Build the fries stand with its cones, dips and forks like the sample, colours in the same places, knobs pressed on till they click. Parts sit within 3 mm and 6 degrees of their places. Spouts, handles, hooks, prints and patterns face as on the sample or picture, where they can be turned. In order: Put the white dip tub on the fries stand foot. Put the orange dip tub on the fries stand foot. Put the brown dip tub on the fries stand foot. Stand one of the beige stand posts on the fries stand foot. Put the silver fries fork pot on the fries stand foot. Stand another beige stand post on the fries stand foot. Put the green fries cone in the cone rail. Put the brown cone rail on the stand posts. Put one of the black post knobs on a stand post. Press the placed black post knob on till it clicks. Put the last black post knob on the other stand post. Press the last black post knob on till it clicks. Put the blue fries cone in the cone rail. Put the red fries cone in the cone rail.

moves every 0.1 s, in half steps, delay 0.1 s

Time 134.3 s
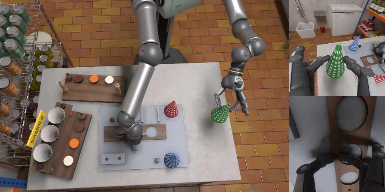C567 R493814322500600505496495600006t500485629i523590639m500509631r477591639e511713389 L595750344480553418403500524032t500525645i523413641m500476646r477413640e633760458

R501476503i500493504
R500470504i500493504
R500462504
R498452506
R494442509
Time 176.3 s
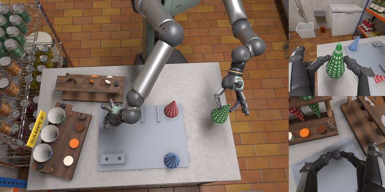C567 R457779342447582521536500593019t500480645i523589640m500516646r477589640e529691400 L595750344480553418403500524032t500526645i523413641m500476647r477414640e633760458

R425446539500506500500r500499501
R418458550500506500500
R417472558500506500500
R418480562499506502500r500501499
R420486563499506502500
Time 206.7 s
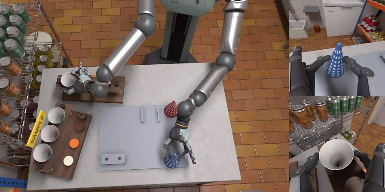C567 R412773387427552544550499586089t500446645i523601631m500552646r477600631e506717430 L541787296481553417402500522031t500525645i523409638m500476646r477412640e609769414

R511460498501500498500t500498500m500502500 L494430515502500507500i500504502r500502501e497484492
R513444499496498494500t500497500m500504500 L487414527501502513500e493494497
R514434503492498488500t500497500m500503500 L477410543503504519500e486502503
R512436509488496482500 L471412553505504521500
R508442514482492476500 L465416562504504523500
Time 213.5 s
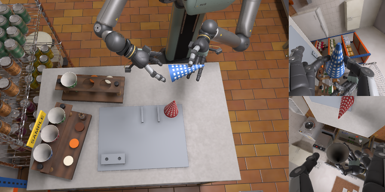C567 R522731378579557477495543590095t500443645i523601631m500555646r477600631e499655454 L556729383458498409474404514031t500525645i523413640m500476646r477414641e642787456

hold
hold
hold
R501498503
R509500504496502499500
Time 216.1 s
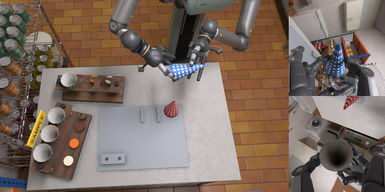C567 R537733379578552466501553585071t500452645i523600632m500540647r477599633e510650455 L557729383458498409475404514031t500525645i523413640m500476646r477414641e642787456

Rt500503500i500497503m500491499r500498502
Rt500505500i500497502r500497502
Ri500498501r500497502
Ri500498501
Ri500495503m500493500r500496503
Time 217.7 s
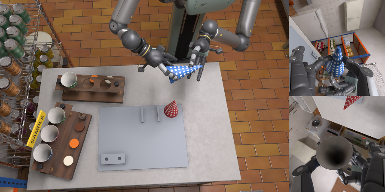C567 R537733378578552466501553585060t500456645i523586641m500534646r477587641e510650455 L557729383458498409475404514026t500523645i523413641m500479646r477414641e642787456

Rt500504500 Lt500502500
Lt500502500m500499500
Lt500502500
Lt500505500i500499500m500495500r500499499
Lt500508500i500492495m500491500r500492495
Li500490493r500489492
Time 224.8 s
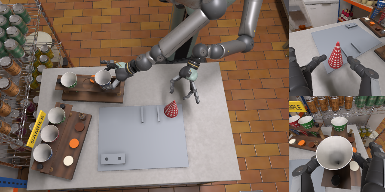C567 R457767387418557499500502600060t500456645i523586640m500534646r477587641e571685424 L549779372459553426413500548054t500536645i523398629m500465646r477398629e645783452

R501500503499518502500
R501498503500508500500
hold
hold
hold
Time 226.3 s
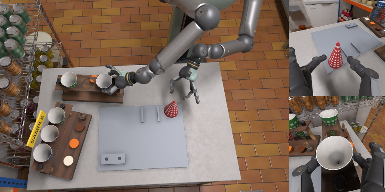C567 R456777387418556513517503598060t500457645i523586640m500534646r477587641e567692418 L549779372459553426413500548054t500536645i523398629m500465646r477398629e645783452

R504502501
hold
hold
Rt500503500m500495499 L497506497
Rt500501500m500498500 L495514491t500498500m500501500
Rt500499500m500501500 L491522484t500499500m500502500
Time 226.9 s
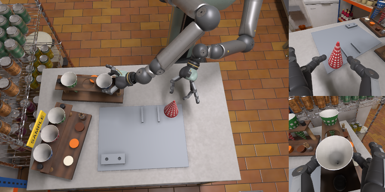C567 R456777387418556513517502598060t500456645i523586640m500534646r477587641e567692418 L548780372459553426413500548054t500536645i523398629m500465646r477398629e646783452

L489528479t500495499i500503503m500507499r500503503
Rt500499500m500501500 L487528478t500498500i500499500m500502500r500499500
R501502503t500498500m500502500 L489524479t500497500i500501500m500503500r500501500
Rt500496500m500504500 L488520480t500500501i500499499m500499501r500499499
Rt500491500i500505497m500511500r500505497 L491516484i500498498r500498498
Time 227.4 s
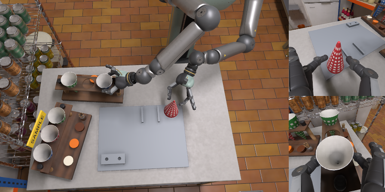C567 R456777387418556513517502599062t500455645i523586640m500535646r477587641e567692418 L545788365459553426413500548046t500533645i523400631m500469646r477400631e644780449

Rt500487500i500510494m500518501r500510493 L494512487t500501500r500497497
Rt500483499i500510493m500522500r500512491 L497506492r500496497
Rt500491500i500510493m500518499r500510492 L498502499
Rt500498500i500507494m500507499r500507494
Rt500503500i500505496m500497500 Lr500499499
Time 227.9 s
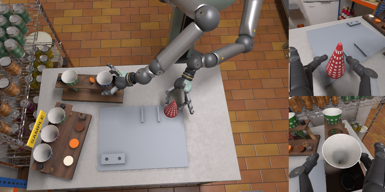C567 R456778387419557513517502599101t500440645i523599633m500559646r477599632e567692418 L543791362459553426413500548048t500534645i523399631m500468647r477398629e643779449

Rt500504500 Lt500498500i500498498m500502500
Rt500503500i500502498m500495501r500501499 Lt500495500m500505500
Ri500501499 Lt500491500m500509500
Lt500489500m500511500
Rr500501500 Lt500494500m500504500
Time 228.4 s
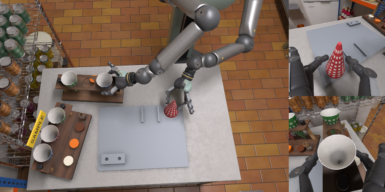C567 R456778387418557513517502599092t500444645i523602629m500554647r477602629e567692418 L543791362459553426413500548037t500529645i523400631m500474647r477397629e643779449

Lt500497499i500499499m500505498r500503502
Lt500497499i500502502m500507498r500506505
Lt500495499i500504503m500509498r500506505
Li500504503r500506505
Li500503503r500506505
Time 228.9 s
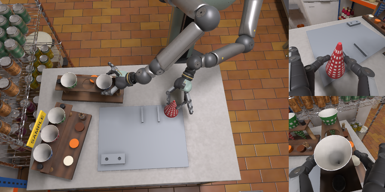C567 R456778387418557513517502599091t500445645i523602629m500553647r477603629e567692418 L543791362459553426413500548033t500526645i523403634m500476647r477403633e643779449

Li500505503r500507505
hold
L502496501i500501501
R506494502 L502490501r500503502
R509488499 L501478503499498502500
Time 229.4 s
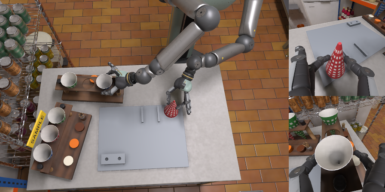C567 R456777387418557513517502599091t500445645i523602629m500553647r477603629e567692418 L543790362459553426413500548032t500526645i523410640m500476647r477410639e643779449

R516478498 L502456507500498506500e497496497
R523468496 L503434510501498513500e494498500
R530456495 L506418511502496522500e491506507
R533446492500500496500t500498500m500502500 L509408516504494529500e487514512
R534438496498496489500m500503500 L509412521504492534500
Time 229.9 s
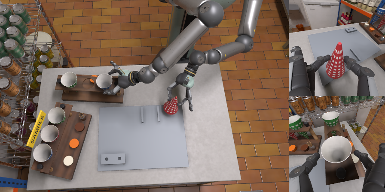C567 R462770385419557512517503599091t500445645i523602629m500553647r477603629e572686423 L544775364454549425412488546032t500526645i523406637m500476647r477412640e641780450

R532432500497492481500e493428545 L507418520501492535500
R528434505496490473500e473408554 L506424522501494535500
R527440508493488467500 L506428522503494536500
R528448511494488466500 L506434522503492536500
R528454511494486466500 L508436523503492536500e494514515
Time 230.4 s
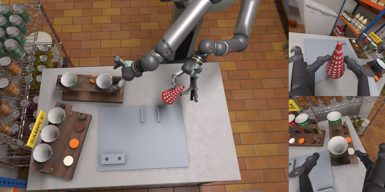C567 R470754384433574503509504600095t500443645i523602629m500556647r477603629e567664438 L545754369445535424418458540032t500526645i523406637m500476647r477412640e637785455

R530462512495486464500 L510438523503492537500
R532466511495488464500 L509440525503492537500
R532470511494488466500 L509442527501494535500
R531472510494486466500e459468533 L509442527501494535500e502506507
R532476511495486464500e469480520 L508444529503492536500e514498497
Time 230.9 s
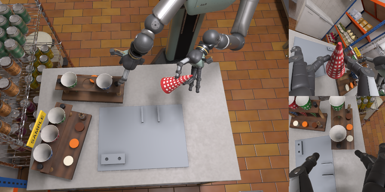C567 R479745386461592491498508600095t500443645i523602629m500556647r477603629e556650452 L547737376441518421435432533032t500526645i523406637m500476647r477412640e636789459

R532478511495488464500e466484515 L510446530503492536500e512498496
R532480511494488466500e461486511 L511448532501492535500e498506506
R532482512494486466500e457488507 L510448536501492535500
R532482512493486463500e452490503 L511452543503492536500
R534484511493488463500e448494497 L513460548503494536500
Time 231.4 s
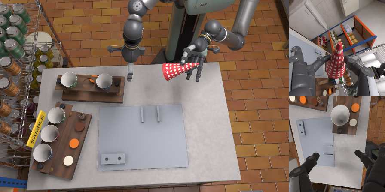C567 R489740388495598483490516598095t500443645i523602629m500556647r477603629e546647455 L550722384444501417459413527032t500526645i523406637m500476647r477412640e637789459

R536486512494486466500e446498494 L515484551503494536500
R536488512494486466500e445500492 L515512549503492536500
R538488513495486464500e438500493 L514544540503492536500
R538490513495486464500e430498503 L509566531501492535500
R541490512495488464500 L506582524502492533500
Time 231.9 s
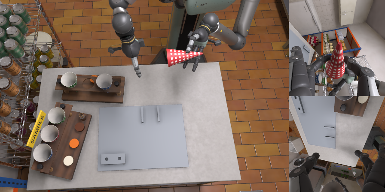C567 R499737390529593479485526595095t500443645i523602629m500556647r477603629e531646456 L553725395450486414489403522032t500526645i523406637m500476647r477412640e640796467

R542490512493488463500 L504584517503492531500
R544492513493486463500 L503566508502494522500e502534561
R549494513494486466500 L502544505501496513500e499520540
R553496512495488468500e431510516 L501522503e501510520
R555496513495488468500e438512515 L501506503499500502500
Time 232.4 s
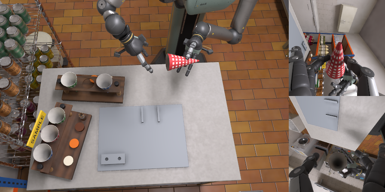C567 R511735393560577480484537591095t500443645i523602629m500556647r477603629e513647460 L554743398459479411509402519032t500526645i523406637m500476647r477412640e641804481

R546496514495490474500e457512505
R532498511498494484500e475510499
R517498505498498493500
R507498503
hold
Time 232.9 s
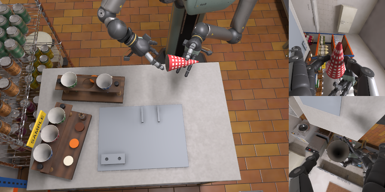C567 R520734394573566481485542589095t500443645i523602629m500556647r477603629e507648461 L554743398459478412509402520032t500526645i523406637m500476647r477412640e641804481

hold
hold
hold
L504498501
hold
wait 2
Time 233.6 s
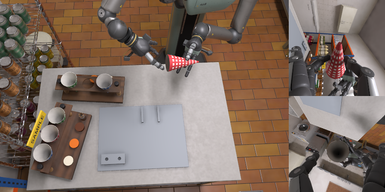C567 R520734395573566481485542589095t500443645i523602629m500556647r477603629e507648461 L554743398459478412509402520032t500526645i523406637m500476647r477412640e641804481

R505500504496498500500 L501500503
R511504504489498500500
R517508507481498499500
R522512509475496499500
R527514508473496498500
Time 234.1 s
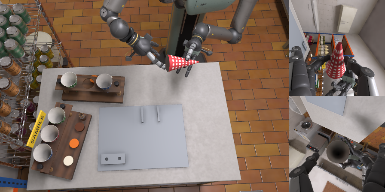C567 R523736395574563475483553583095t500443645i523602629m500556647r477603629e510647461 L554743398459478412509402520032t500526645i523406637m500476647r477412640e641804481

R528514506475496499500
R528512505483498500500
R528510505492500499500
R528506505496500499500
R526504504
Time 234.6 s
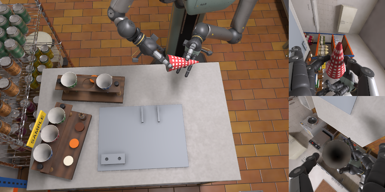C567 R531740396575558468482565574095t500443645i523602629m500556647r477603629e514647460 L554743398459478412509402520032t500526645i523406637m500476647r477412640e641804481

R523504502
R514502501
R507500503
hold
hold
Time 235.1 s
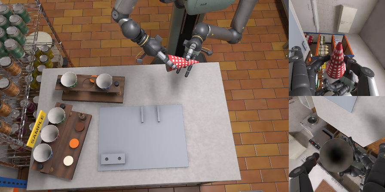C567 R534741396575558468482565574095t500443645i523602629m500556647r477603629e516647459 L554743398459478412509402520032t500526645i523406637m500476647r477412640e641804481

Rt500503500m500499500
Rt500507500m500495500
Rt500510500m500492500
Rt500510500m500490500
Rt500508500m500489500
Rm500488500
Rt500505500m500489500
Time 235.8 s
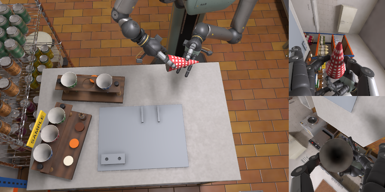C567 R534741396575558468482565574071t500454645i523602629m500543647r477603629e516647459 L554743398459478412509402520032t500526645i523406637m500476647r477412640e641804481

Rt500501501m500500499
Rt500498500i500499501m500497499r500499501
Rt500499500i500495504m500495499r500496504
Rt500503500i500494505m500491500r500494505
Rt500505500i500494505r500494505
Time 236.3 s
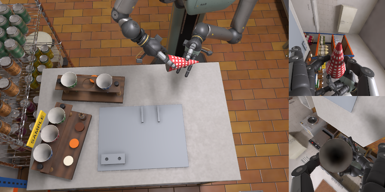C567 R534741396575558468482565574069t500453645i523599632m500539646r477600632e516647459 L554743398459478412509402520032t500526645i523406637m500476647r477412640e641804481

Ri500494505r500495504
Ri500493505r500494504
Ri500493505
Rr500496503 Lt500496499m500505499r500501500
Ri500496503r500495503 Lt500499500m500502500r500501500
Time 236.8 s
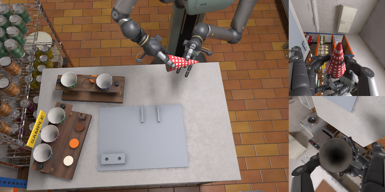C567 R534741396575558468482565574068t500454645i523590639m500539647r477592638e516647459 L554743398459478412509402520032t500526645i523406637m500476647r477412640e641804481

Lt500501500m500499500r500499500
Lr500499500
Ri500500499r500498501 Lt500501500m500499500
Lt500501500m500499500
Lt500503500m500497500
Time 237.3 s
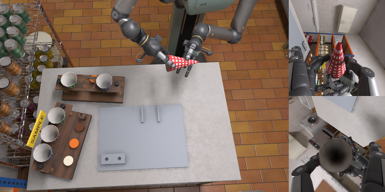C567 R534741396575558468482565574068t500454645i523587640m500539647r477587640e516647459 L554743398459478412509402520036t500528646i523406637m500474647r477412641e641804481

Ri500499500 Lt500507500i500497498m500494500r500495496
Li500494495r500491493
Lt500504499i500495496r500490492
Lr500490493
Li500496497r500493495
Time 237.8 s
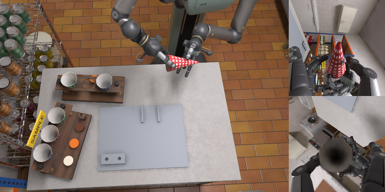C567 R534741396575558468482565574068t500454645i523586640m500539647r477587640e516647459 L554743398459478412509402520047t500534645i523403634m500469647r477402633e641804481

Li500496496r500495496
Li500496496
hold
Lr500498498
hold
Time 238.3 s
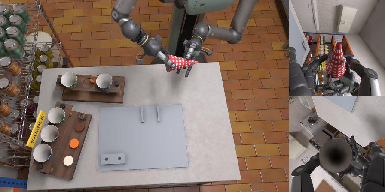C567 R534741396575558468482565574068t500454645i523586640m500539647r477587640e516647459 L554743398459478412509402520048t500534645i523398629m500468647r477400631e641804481

R501498503
R495496502 L507498505e499504508
R487496501 L512500509e498508521
R466494500499500502500 L521502517e504514534
R446490496502502507500 L532504523
R424484496503506514500e484500513 L540508524
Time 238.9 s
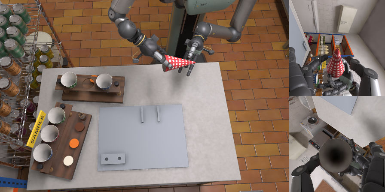C567 R526740395574559468481564575068t500454645i523586640m500539647r477587640e512647459 L558744401459479412509402520048t500534645i523398629m500468647r477399631e643807487

R410478495505510521500e493494519 L548508519
R405472495506512528500e511490517 L549506502
R410468495509514531500 L542502486
R416466495508516533500 L532500478e522500500
R420466495508516535500 L520500482e502504511
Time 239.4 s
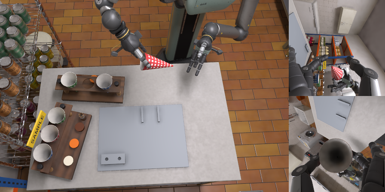C567 R501733393552578465476553581068t500454645i523586640m500539647r477587640e516645464 L569745399459478412509402520048t500534645i523398629m500468647r477399631e654807489

R426466497510516536500e556498479 L509500493e496504509
R432468497510516536500e558504467 L502498501
R436470494508514535500e552504471
R433470495508514535500
R432472497510516536500
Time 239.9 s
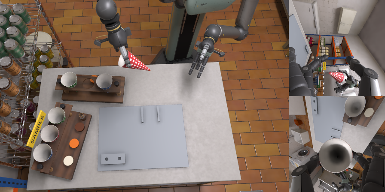C567 R480725391519593467473537589068t500454645i523586640m500539647r477587640e530645458 L570746398459478412509402520048t500534645i523398629m500468647r477399631e653808490

R435474496510516536500
R435476496508516535500
R435480496508516533500
R433484495508514535500
R429490494508514535500
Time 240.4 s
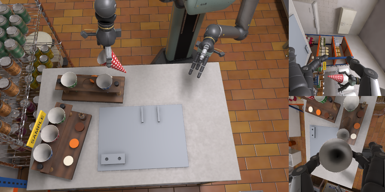C567 R461720390484596476477520595068t500454645i523586640m500539647r477587640e540650448 L570746398459478412509402520048t500534645i523398629m500468647r477399631e653808490

R425500494510516536500
R422512495510516536500
R427532495508516535500e523556436
R436552494508516535500e525564435
R449574497507514533500
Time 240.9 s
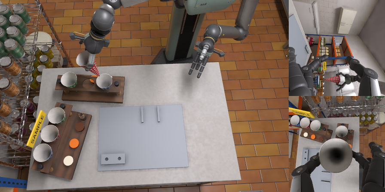C567 R440726388451587489487505599068t500454645i523586640m500539647r477587640e545663431 L570746398459478412509402520048t500534645i523398629m500468647r477399631e653808490

R464592499506512528500
R480600501505508521500
R491598501504506512500
R499590504
R502582505499500502500e499540476
